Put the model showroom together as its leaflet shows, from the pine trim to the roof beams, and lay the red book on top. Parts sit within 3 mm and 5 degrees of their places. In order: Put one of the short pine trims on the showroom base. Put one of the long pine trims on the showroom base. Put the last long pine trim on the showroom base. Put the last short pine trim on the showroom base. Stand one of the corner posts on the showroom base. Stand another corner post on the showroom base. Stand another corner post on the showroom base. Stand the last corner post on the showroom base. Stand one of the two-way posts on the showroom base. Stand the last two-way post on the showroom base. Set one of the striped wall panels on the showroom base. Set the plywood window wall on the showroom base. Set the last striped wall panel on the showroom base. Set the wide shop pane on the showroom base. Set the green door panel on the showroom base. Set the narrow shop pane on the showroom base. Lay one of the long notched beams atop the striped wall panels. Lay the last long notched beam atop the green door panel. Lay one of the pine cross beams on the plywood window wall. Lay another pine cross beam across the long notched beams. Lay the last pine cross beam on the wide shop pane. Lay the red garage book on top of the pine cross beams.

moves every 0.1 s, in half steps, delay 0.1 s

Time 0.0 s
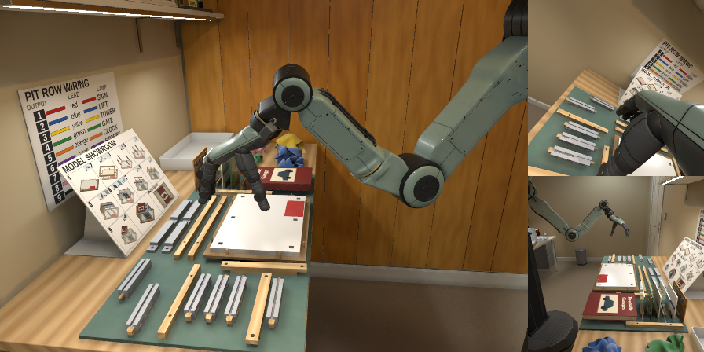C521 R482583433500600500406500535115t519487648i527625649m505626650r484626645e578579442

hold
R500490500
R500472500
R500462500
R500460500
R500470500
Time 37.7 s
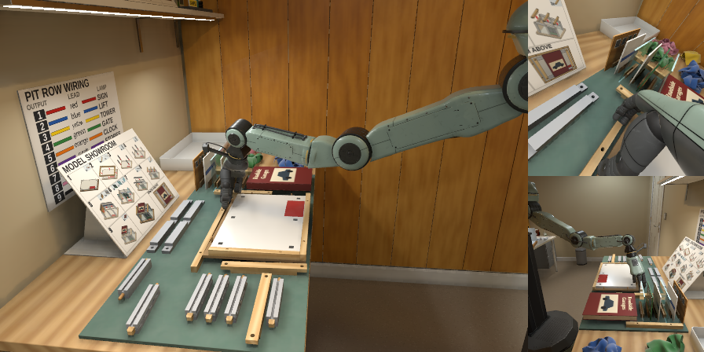C521 R463634541484595473492527596080t519507648i531606650m508606650r486549579e558577493

R493500454
R493500454
R494500456
R495500455
R493500454
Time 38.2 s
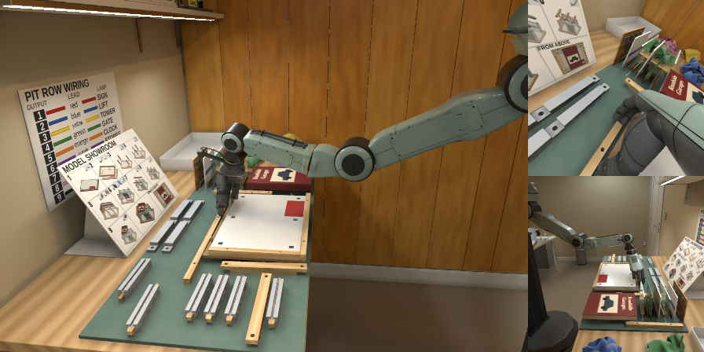C521 R461634529484595473492527596080t519507648i531606650m508606650r486549579e558582486

R494500456
R493500454
R494500456
R494500456
R494500456
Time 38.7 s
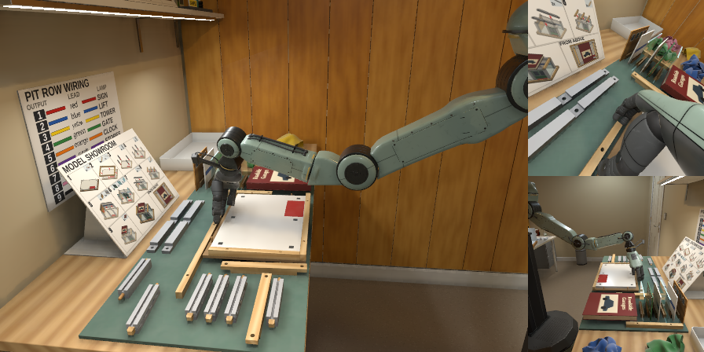C521 R460634516484595472492527596080t519507648i531606650m508606650r486549579e558585480

R492500456
R494500464
R497500472
R499500484
hold
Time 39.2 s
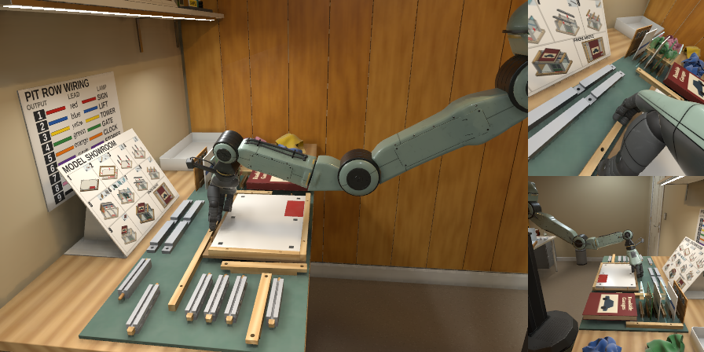C521 R458634507484595472492527596080t519507648i531606650m508606650r486549579e557586475

hold
R501490502
R501476502500498500500
R499466498503492501500
R497464491503486501500t500503500i500498500m500498500
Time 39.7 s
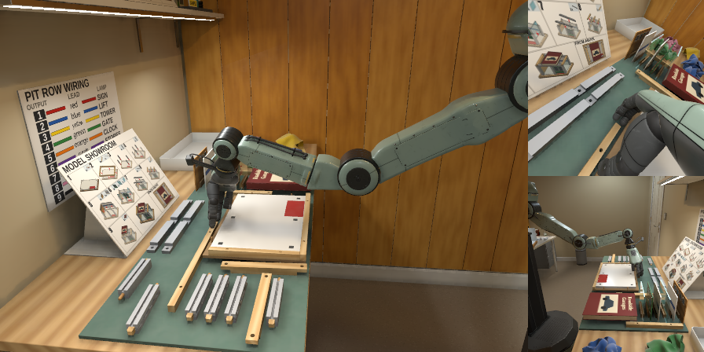C521 R458630507484595473490526596080t519507648i531606650m508606650r486549579e557586475

R495470479504478501500t500506500i500494500m500495500
R494476468506470500500t500509500i500491500m500492499
R493482460509466501500t500511500i500490500m500490499
R490482459509464501500t500511500i500489500m500489500
R493486460509464501500t500510500i500489500m500489500
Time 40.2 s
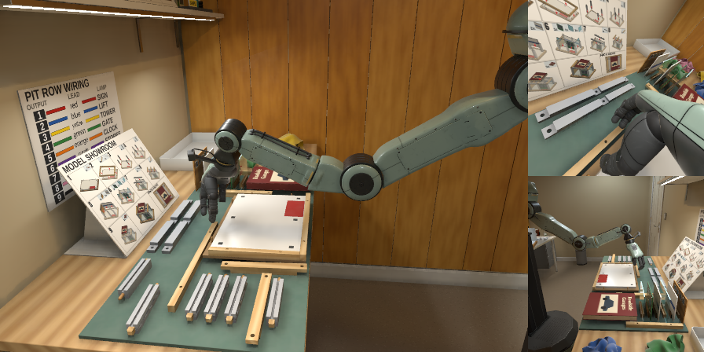C521 R457623499491597476463519591056t519519648i531594650m508594649r486549579e558588472

R493488460509464501500t500509500i500489500m500489500
R492490458509464501500t500509500i500489500m500489500
R491492461508466504500t500509500i500495500m500496500
R493498460508466504500t500502500i500495500m500496500
R492500458509464501500t500503500m500497500
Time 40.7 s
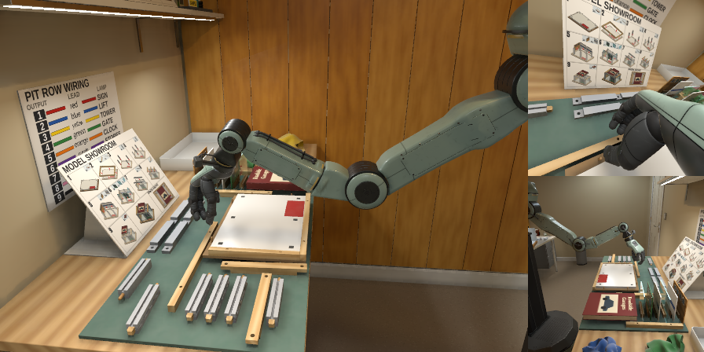C521 R455621488496598482434511574030t520532649i531580650m508582650r486549579e560592468

R492500458509464501500t500501500i500499500m500499500
R493502460507464502500t501508498i499496499m500497499r500500498
R493506460507464502500t500501500i500499500m500499500r500499500
R493508460509466501500t500502500i500499500m500499500
R493510460509466501500t500505499i500497499m500497499r500500498
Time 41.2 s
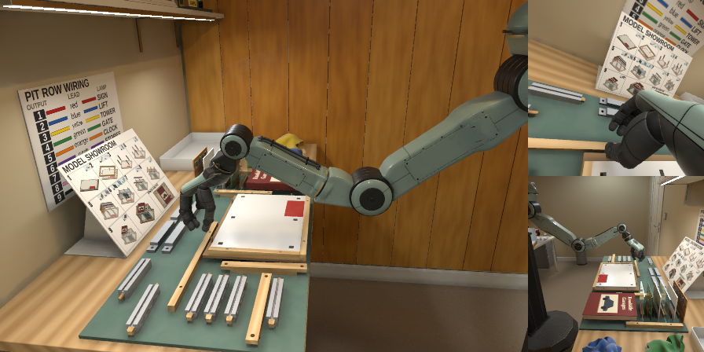C521 R453622477500600490412505548024t520535648i530577650m508578649r486548579e562595464

R493512460507464502500t500499500i500501500m500501500r500500501
R494514458508464504500m500501501
R495516460508466504500t499496501
R495518466507472502500
R496520474504478501500
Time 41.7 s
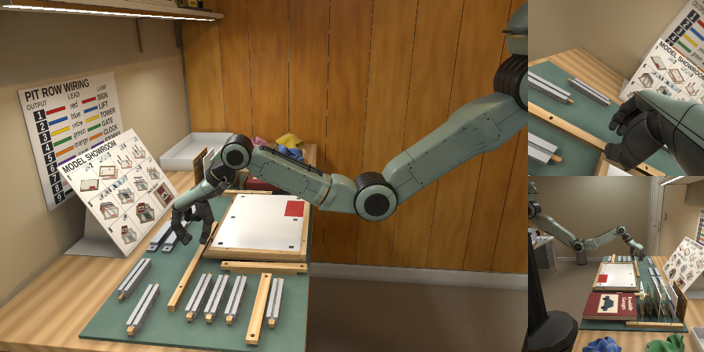C521 R451626466500600499402500518025t519534648i530578650m508579650r486548580e563597461

R499520484503486501500
R500518494501492502500
R499510498
R500502500500500500500
R500500500
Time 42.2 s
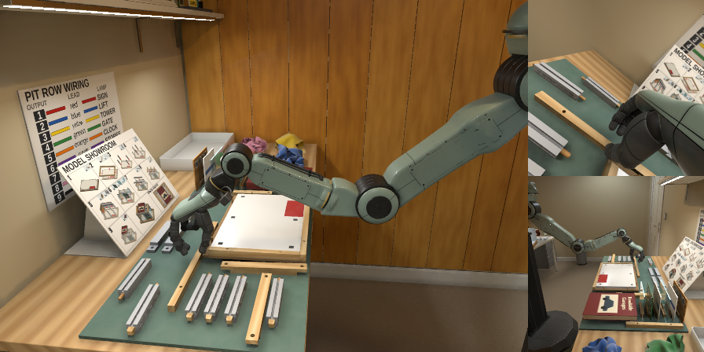C521 R451630464500600500401500510025t519534648i530578650m508579650r486548580e564598461

hold
hold
R501506502500502500500
R501512504500504500500
R501518504
R501522502500502500500
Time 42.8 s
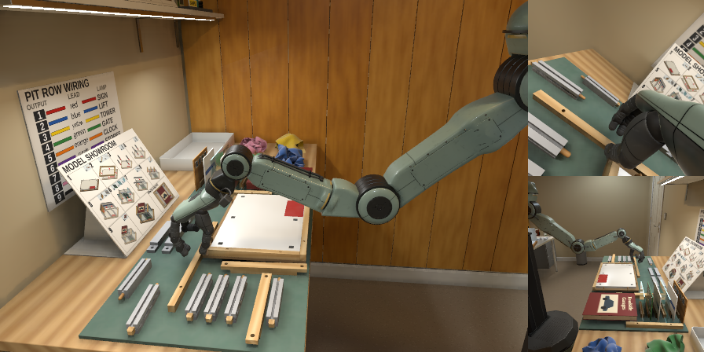C521 R451632465500600500401500512025t519534648i530578650m508579650r486548580e565598461

R501522502
R501520502
R500516500
R500514500
hold
